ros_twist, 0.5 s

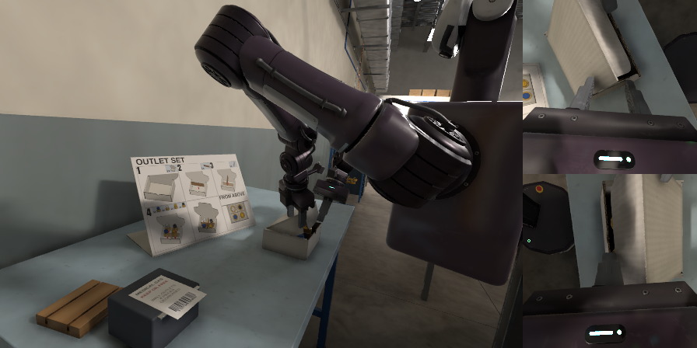R 414 -137 101, 3 42 -91, 93 33 18, 0. L 422 -7 124, 19 -40 -90, -94 20 -29, 47. Base. Camera -32 621 391, 69 -70 -18, -70 -71 8

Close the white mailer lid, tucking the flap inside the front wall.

right_twist: {linear: {x: 0.001, y: -0.001, z: -0.021}, angular: {x: 0.00, y: 0.00, z: 0.00}}
right_gripper: {position: 0.000}
left_twist: {linear: {x: -0.015, y: -0.004, z: -0.022}, angular: {x: -0.11, y: 0.30, z: 0.01}}
left_gripper: {position: 0.046}
cmd_vel: {linear: {x: 0.000, y: 0.000}, angular: {z: 0.000}}
